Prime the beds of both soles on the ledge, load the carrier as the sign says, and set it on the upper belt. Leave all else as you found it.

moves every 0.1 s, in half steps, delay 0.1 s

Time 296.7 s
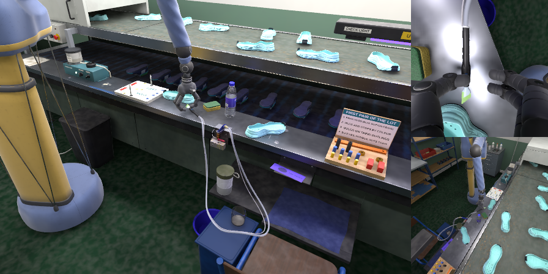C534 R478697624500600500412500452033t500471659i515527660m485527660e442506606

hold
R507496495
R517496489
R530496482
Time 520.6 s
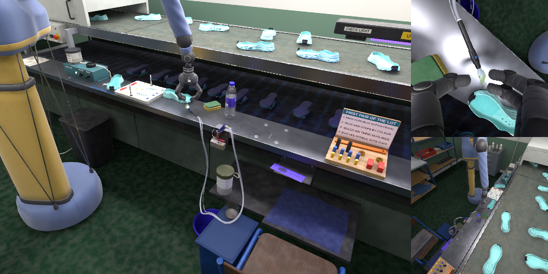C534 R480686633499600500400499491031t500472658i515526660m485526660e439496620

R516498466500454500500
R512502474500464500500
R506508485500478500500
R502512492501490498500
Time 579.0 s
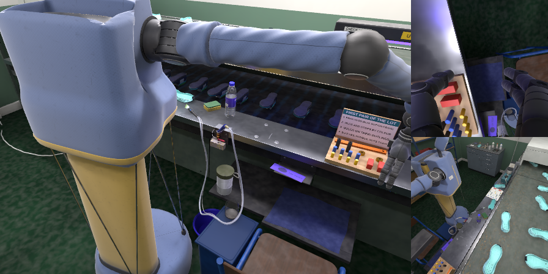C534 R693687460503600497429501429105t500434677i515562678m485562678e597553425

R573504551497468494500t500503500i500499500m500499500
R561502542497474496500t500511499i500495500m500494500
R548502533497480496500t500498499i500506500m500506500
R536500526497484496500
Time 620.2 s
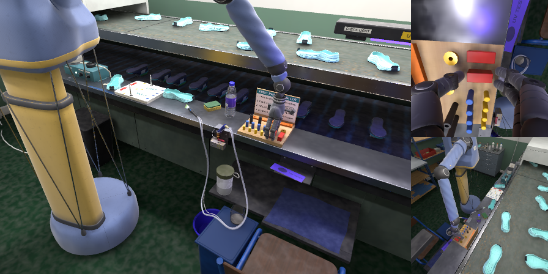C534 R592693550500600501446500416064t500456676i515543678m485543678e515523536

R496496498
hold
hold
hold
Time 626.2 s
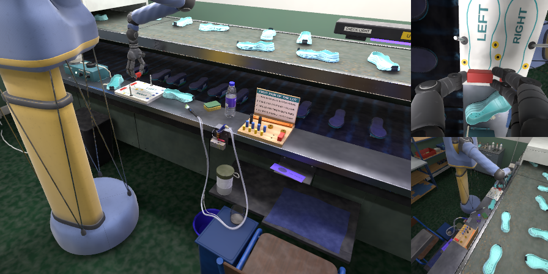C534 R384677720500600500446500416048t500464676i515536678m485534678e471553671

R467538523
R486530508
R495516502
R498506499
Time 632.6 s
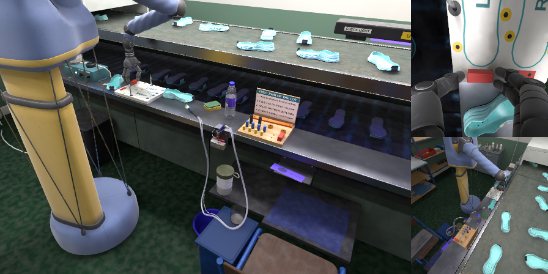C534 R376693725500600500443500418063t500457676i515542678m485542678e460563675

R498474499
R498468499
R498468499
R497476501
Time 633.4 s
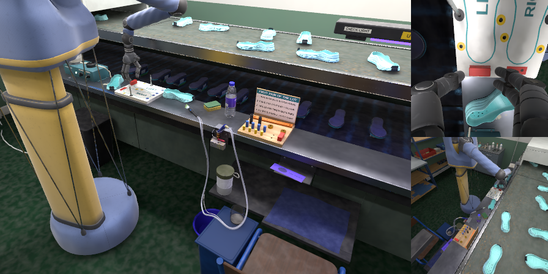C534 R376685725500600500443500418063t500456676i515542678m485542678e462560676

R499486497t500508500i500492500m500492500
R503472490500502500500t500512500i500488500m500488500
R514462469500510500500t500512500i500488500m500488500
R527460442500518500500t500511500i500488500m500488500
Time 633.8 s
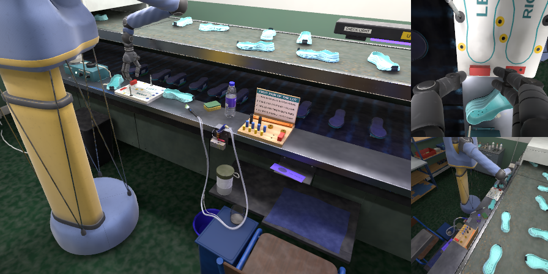C534 R376683724500600500443500418051t500463676i515536678m485536678e463558675

R546466416500526500500t500508500i500493500m500493500e568474450
R560476398497534501500t500503499i500497499m500497499e577456446
R570482392497538501500t500502500i500497500m500497500e580464432
R578488394497538501500i500499500m500499500e585484410
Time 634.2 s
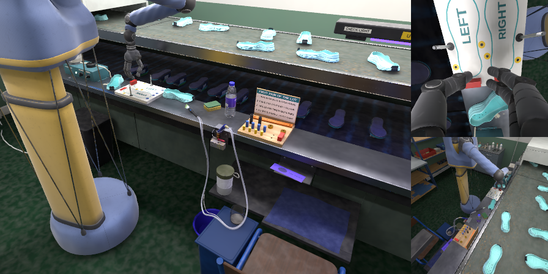C534 R385676708499600500429500430030t500474676i515526678m485526678e476552666

R586492404497538501500t500505499i500496499m500496499e587490395
R593494412497538501500t500501500i500500501m500500501e584488386
R596496424497534501500t500502500i500497500m500497500e578484385
R594498432497532501500t500501501e570494379
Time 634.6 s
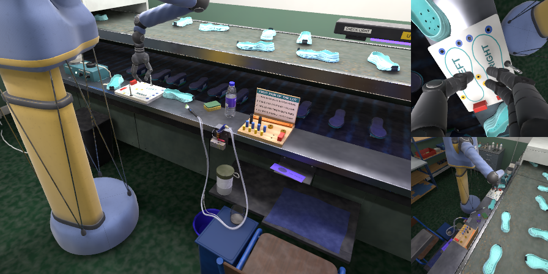C534 R403674688499600500412499452024t500476676i515523678m485523678e494549645

R596498436497534501500t500501500e567496368
R603498431500536500500t500500501i500499500m500499500e561484362
R607498428500538500500t500502500i500498500m500498500e558470359
R605498427499538502500t500500501i500499500m500499500e548466360
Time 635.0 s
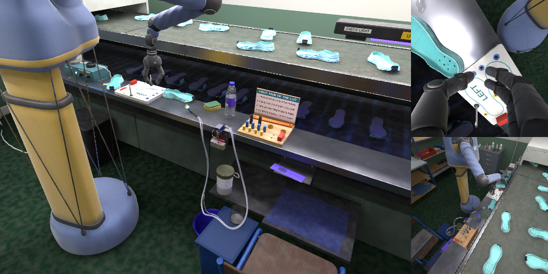C534 R425675673498600500403498476022t500477676i515522678m485522678e508546618

R607498428499538502500e540464360
R607498428500536500500
R609498429500536500500
R607498428498538499500t500500499
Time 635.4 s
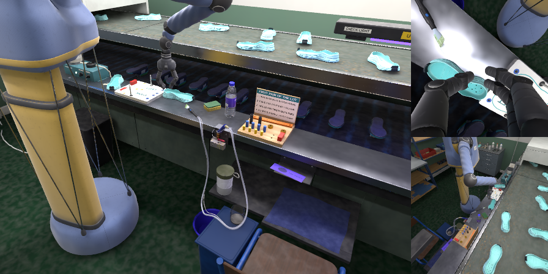C534 R448675657497600500400497503021t500477677i515521678m485521678e517539589

R604498422497538501500
R596498415500538500500
R582498403500538500500
R568498391500538500500
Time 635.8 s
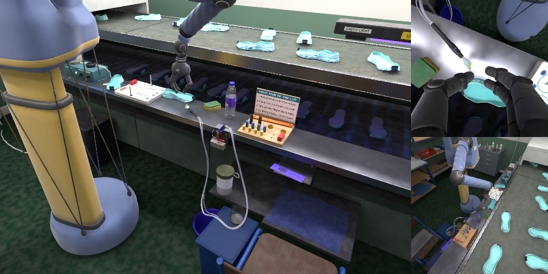C534 R470675641496600500405496531021t500477676i515521678m485521678e519531562

R562498386502538501500
R560498385502538501500
R566498390500538500500
R576498398500538500500
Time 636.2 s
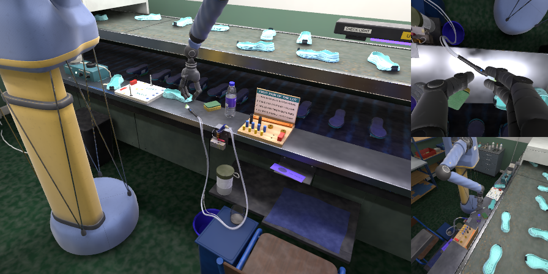C534 R484675617496600502417496556021t500477676i515521678m485521678e516520537

R587498406500536500500
R594498410499536502500
R601496418500538500500e474474434
R605496423500538500500e475484441
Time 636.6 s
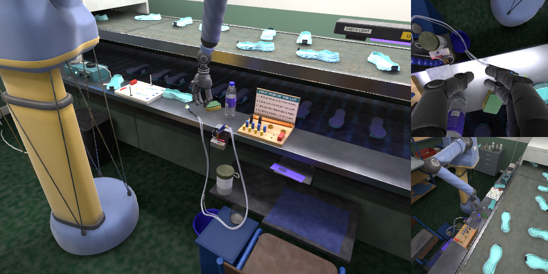C534 R502675596496600503435495576021t500477676i515521678m485521678e511509520

R611498426502538501500
R611498426500538500500
R609498429500538500500
R610498432501538498500e492498485
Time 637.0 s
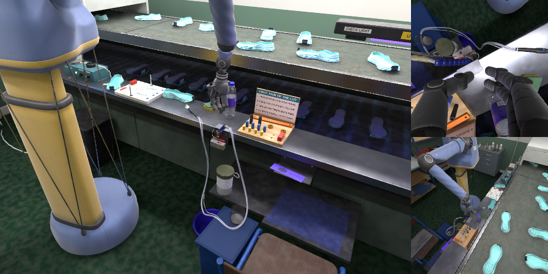C534 R525675580496600504459494591021t500477676i515521678m485521678e506505510

R613498438501538498500
R616498445501538498500
R621500457500538500500
R623502466500538500500
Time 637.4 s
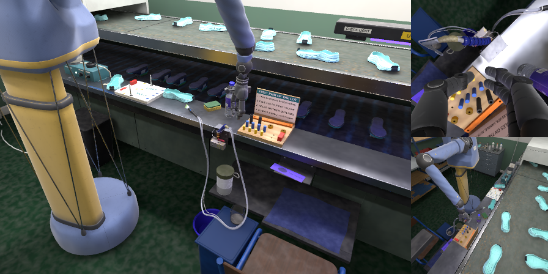C534 R550675567497600506486493599021t500477676i515521678m485521678e505505508

R621502479499536497500
R612502486499534497500
R589508491499526497500
R565518494499520497500
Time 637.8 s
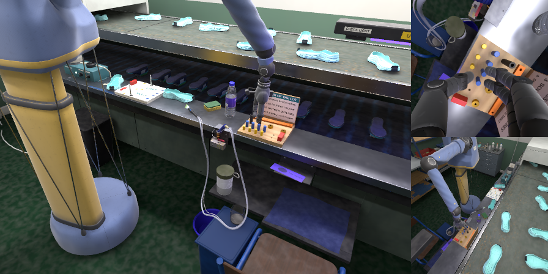C534 R575676561498600507513493599021t500477676i515521678m485521678e509510516

R536522497499512497500
R513520500
R499512497
hold
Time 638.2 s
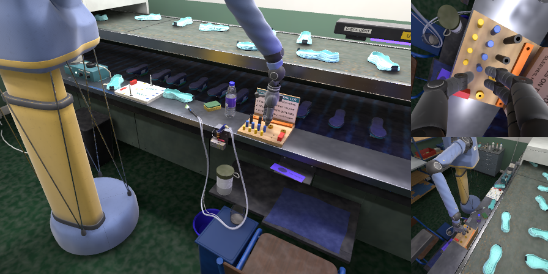C534 R585681560499600507522493597021t500477676i515521678m485521678e512514524

R496496498
hold
hold
R498506499
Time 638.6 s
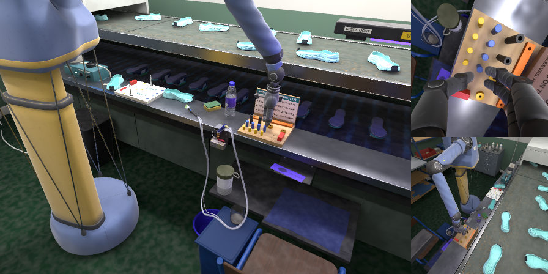C534 R585682560500600507522493597021t500477676i515521678m485521678e512515524

R498518499
R497528501
R497532501500502500500
R497524501
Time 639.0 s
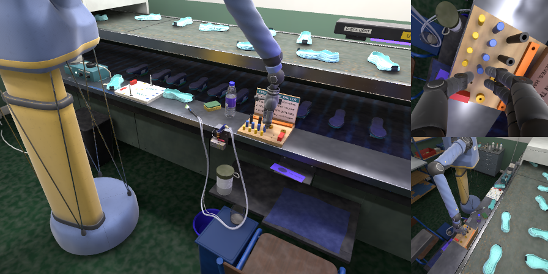C534 R585686560500600507522493597021t500477676i515521678m485521678e513517527

R498514499
hold
hold
hold
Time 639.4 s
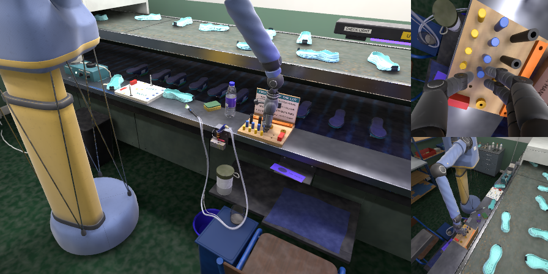C534 R585690560499600507523493597021t500477676i515521678m485521678e514519531

hold
hold
hold
hold
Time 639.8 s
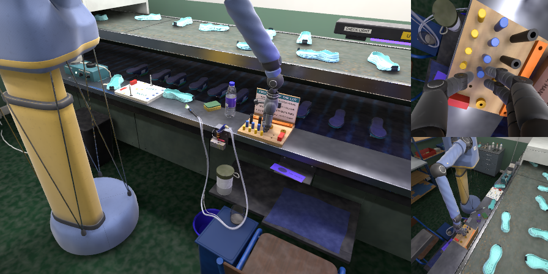C534 R585690561500600507523493597021t500477676i515521678m485521678e514519530

R496496498t500504500i500495500m500496500
hold
Rt500504500m500496500
Rt500504500i500495500m500495500
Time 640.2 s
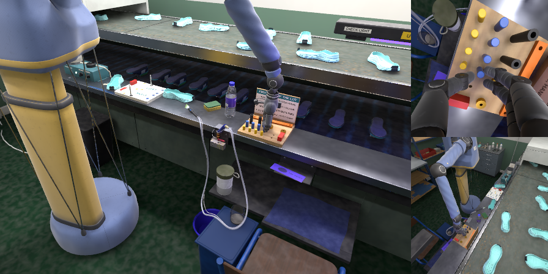C534 R585690560500600507523493597016t500480676i515518678m485518678e514519530

Rt500504500i500495500
Rt500504500i500499500m500495500
Rt500499500i500501500m500495500
Rm500495500
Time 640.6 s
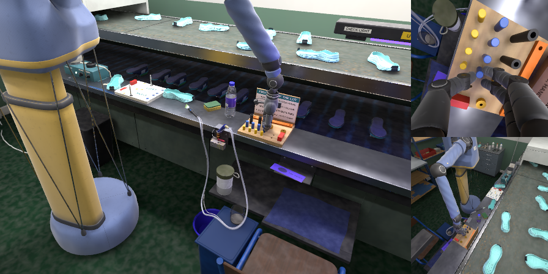C534 R585690560500600507523493597009t500483677i515515679m485513678e514519530

Rm500495500
Rt500503500i500497499m500500499
Rt500506498i500495498m500499498
Rt500509497i500493497m500497498
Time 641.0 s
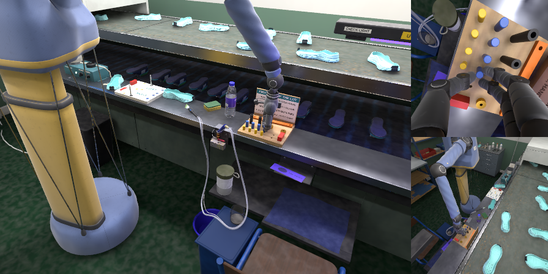C534 R585690560500600507523493597007t500482677i515516678m485508678e514519530

R498488499i500493497
R498476499t500506498
R493452501i500492497
R486426504
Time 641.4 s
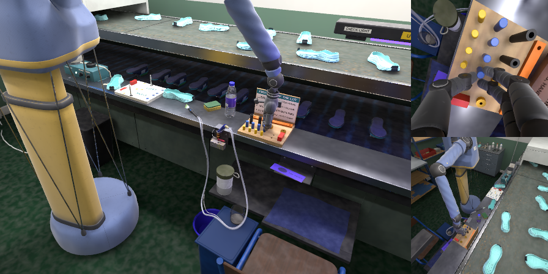C534 R586688560500600507523493597003t500486676i515516678m485506676e514518529

R460422510500498500500
R416442525
R382466536502496501500e478482445
R372482540e478490452
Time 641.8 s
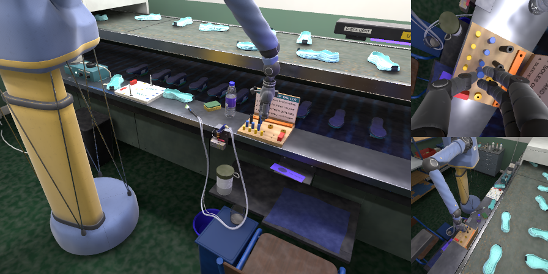C534 R577675563500600507522493597002t500486676i515516678m485505676e509509517

R362490546501496503500e483494464
R360494545e488492475
R369492545501496503500e494496490
R369494545e497500496
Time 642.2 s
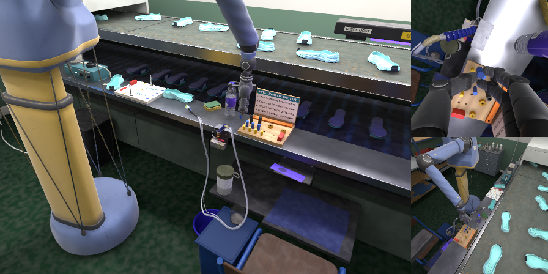C534 R550672573500600507520493598002t500486676i515516678m485505676e504506507

R371494549502496501500e500502500
R376494553502496501500e507506513
R374494557501496503500e510512519
R376494558
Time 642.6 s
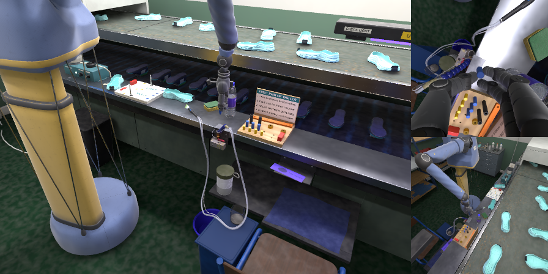C534 R523672583500600508517493598002t500486676i515516678m485505676e504505506

R379494560499496502500
R380496562
R380498569502496501500
R384496576502496501500
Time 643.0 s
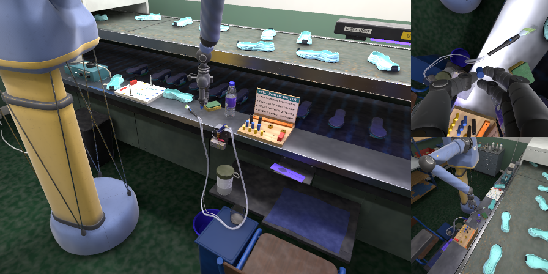C534 R498671596499600507515493599002t500486676i515516678m485505676e507509513

R389496579
R393498581499496502500
R393498583
R393496583499496502500e527546619
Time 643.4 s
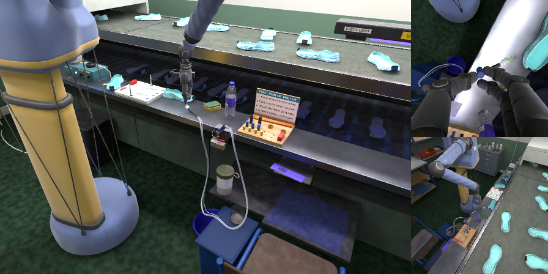C534 R475671613499600507512493599002t500486676i515516678m485505676e514518531

R392496582500496500500
R389496588500496500500
R388500585500496500500
R397498581500496500500e495548643
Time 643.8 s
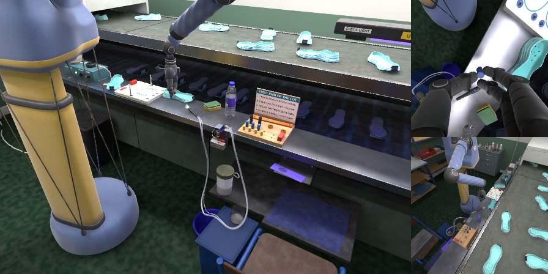C534 R453671632499600507510493599002t500486676i515516678m485505676e519529559

R398496579500496500500e488542648
R397496581e478542650
R400502575500496500500e468544642
R406510572e463542632
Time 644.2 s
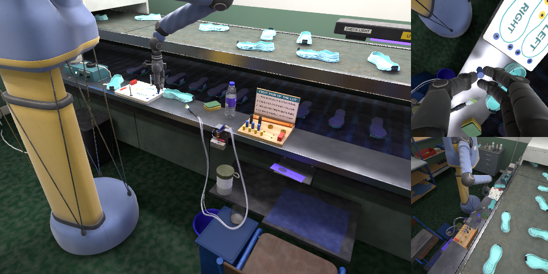C534 R431672649498600507507493599002t500486676i515516678m485505676e516539592

R422524560e462538607
R451542535
R476550514502498501500
R493540501
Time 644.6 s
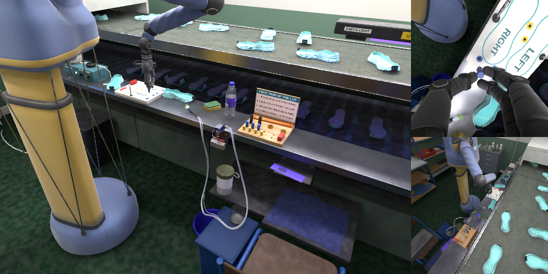C534 R416677662498600507506493600002t500486676i515516678m485505676e508548616

R496522498
R499508497
hold
hold
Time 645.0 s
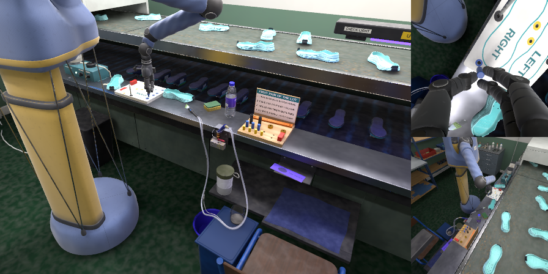C534 R415684663498600508505492600002t500486676i515516678m485505676e507552616

hold
hold
R489502499
R480506498
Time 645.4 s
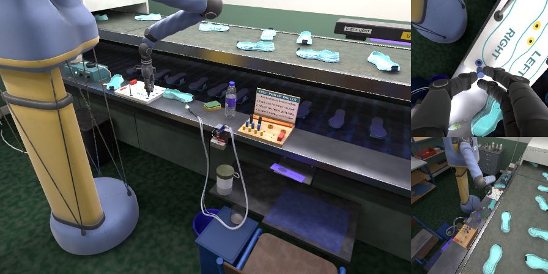C534 R415684663498600508505492600002t500486676i515516678m485505676e507552616

R482508499
R488508501
hold
R496500498
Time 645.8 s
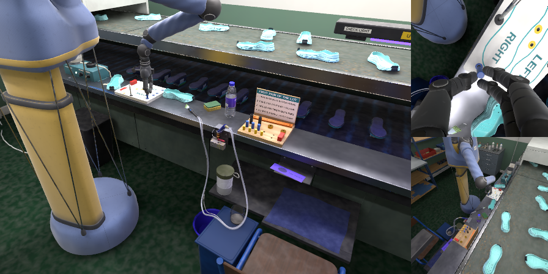C534 R413686663498600508505492600002t500486676i515516678m485505676e506554618

hold
hold
hold
hold
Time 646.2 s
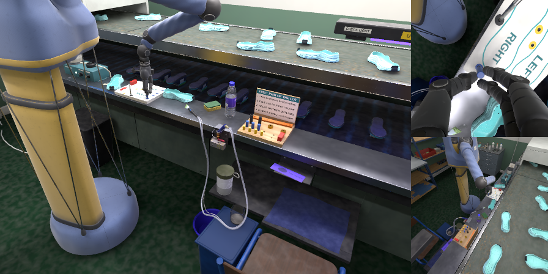C534 R412686663498600508505492600002t500486676i515516678m485505676e506554618

hold
hold
R496500498
R496502498
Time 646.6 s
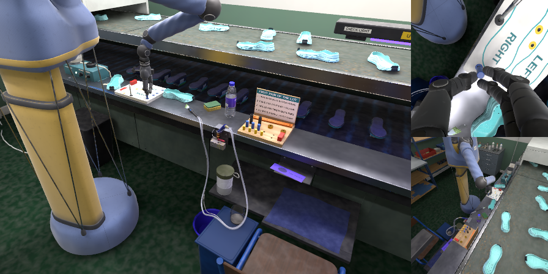C534 R412686663498600508505492600002t500486676i515516678m485505676e506554618

R498502499
R498502499
R498502499i500491497
R498502499
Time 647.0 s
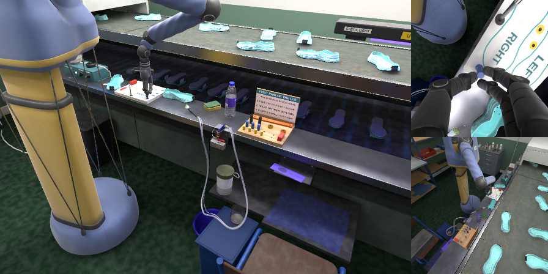C534 R412687663498600508505492600002t500486676i515516678m485505676e505555618

R498500499
R498502499
R498504499
R496506498
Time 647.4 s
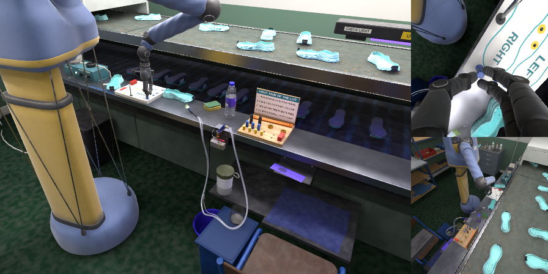C534 R412688663498600508505492600002t500486676i515515678m485505676e505555618

R496506498
R498506499
R498506499
R496504498e500498500
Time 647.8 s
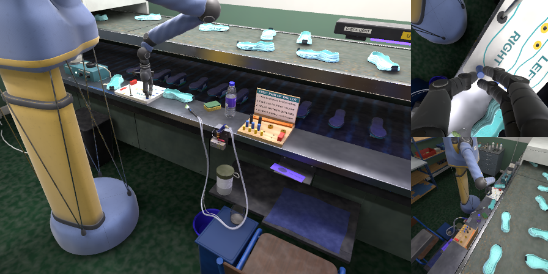C534 R412690663498600508505492600002t500486676i515515678m485505676e505557618

R498498499e503498495
R498496499e502502492
hold
hold
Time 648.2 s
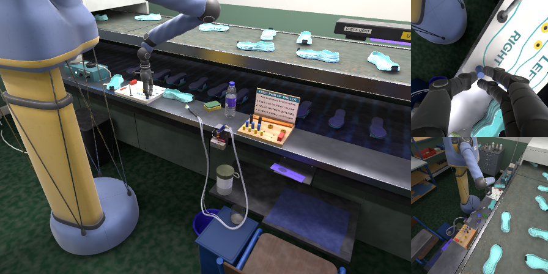C534 R412690663498600508505492600002t500486676i515516678m485505676e505557618

hold
hold
Rt500504499
Rt500502500i500496499
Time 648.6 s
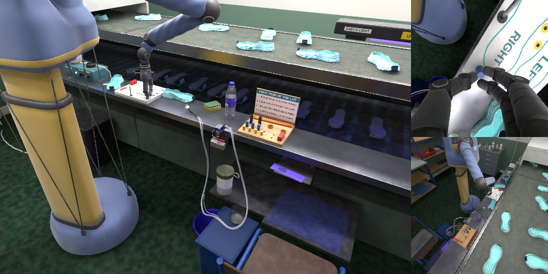C534 R412690663498600508505492600002t500486676i515516678m485505676e505557618

Rt500500499i500501500
Rt500499500i500502500m500502500
Rt500497500i500503500m500504500
Rt500496500i500503500m500505500
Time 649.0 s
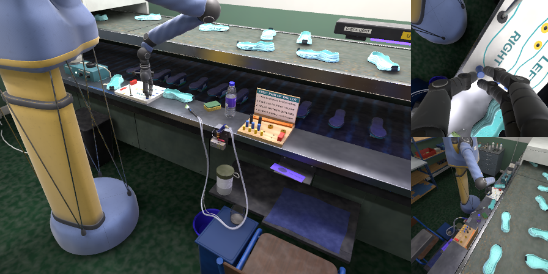C534 R412690663498600508505492600004t500485676i515517679m485506676e505557618

Rt500494500i500504500m500510501
Ri500502500m500510502
Rm500509502
hold
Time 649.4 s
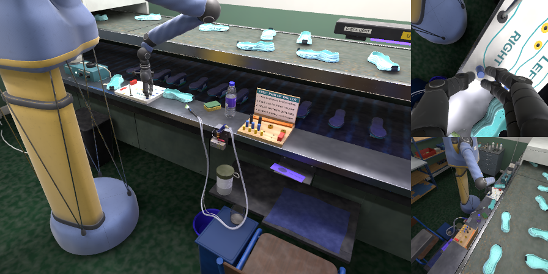C534 R412690663498600508505492600016t500479676i515521679m485515677e505557618

hold
R498490499
R498478499m500501500
R507460490500502500500
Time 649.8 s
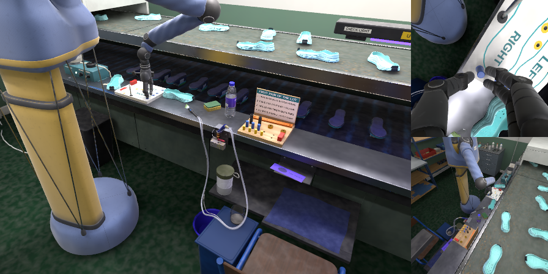C534 R412690663498600508505492600020t500478676i515521679m485519678e505557618

R523444478498504499500
R549448456498506499500
R576470432500508500500e546448382
R593488416500510500500
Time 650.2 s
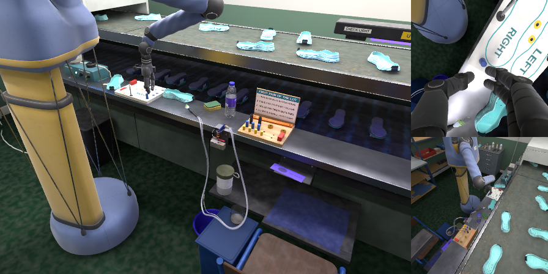C534 R418680658498600507508493599020t500478676i515521679m485520678e510550610

R597492414500512500500
R598494416500512500500
R597494418500512500500
R597494418501512498500
